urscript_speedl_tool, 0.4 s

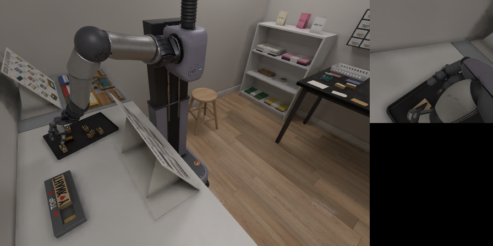R -513 541 526, -16 90 -42, -92 2 38, 29, tips 13 10 104, 13 68 105, 6 36 62, -9 34 56. Base. Camera 1416, 3 63 78, 100 -4 0

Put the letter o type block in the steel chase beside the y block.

speedl(in_tool([-0.145, 0.130, -0.059, -0.34, 0.04, 0.62]), a=5)
rq_move(161)
set_thumb([0.000, 0.000, 0.000])
set_index([0.000, 0.000, 0.000])
set_middle([0.000, 0.000, 0.000])
set_ring([0.000, 0.000, 0.000])
set_base([0.000, 0.000, 0.000])
